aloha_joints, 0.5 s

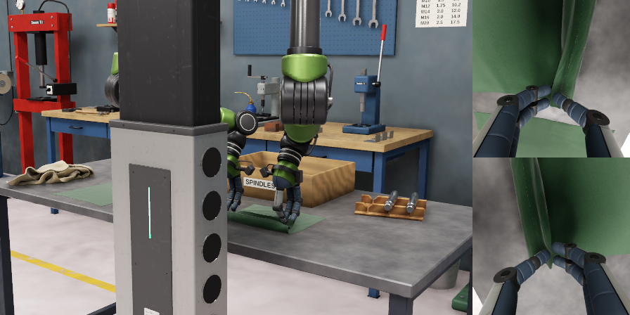R joints -32 -18 97 20 -111 33, 234 -91 33, 5 0 -100, 100 0 5, 2, tips 0 -10 144, 12 9 145, -12 9 146. L joints -28 -18 97 18 -111 30, 236 106 32, 5 1 -100, -100 0 -5, 2, tips 0 11 144, 12 -9 145, -12 -9 145. Torso joints 839. Base. Camera -1058 -889 458, 79 59 -17, 60 -80 0
[-0.496, -0.323, 1.693, 0.310, -1.943, 0.526, 0.02, 0.000, 0.011, 0.144, 0.012, -0.009, 0.145, -0.012, -0.009, 0.145, -0.551, -0.310, 1.685, 0.344, -1.930, 0.584, 0.02, 0.000, -0.010, 0.144, 0.012, 0.009, 0.145, -0.012, 0.009, 0.146, 0.839, 0.000, 0.000, 0.000]

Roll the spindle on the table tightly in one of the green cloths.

[-0.493, -0.323, 1.702, 0.277, -1.891, 0.513, 0.17, 0.000, 0.020, 0.146, 0.012, -0.019, 0.146, -0.012, -0.019, 0.146, -0.547, -0.311, 1.694, 0.308, -1.880, 0.569, 0.17, 0.000, -0.021, 0.145, 0.012, 0.018, 0.146, -0.012, 0.018, 0.146, 0.839, 0.000, 0.000, 0.000]
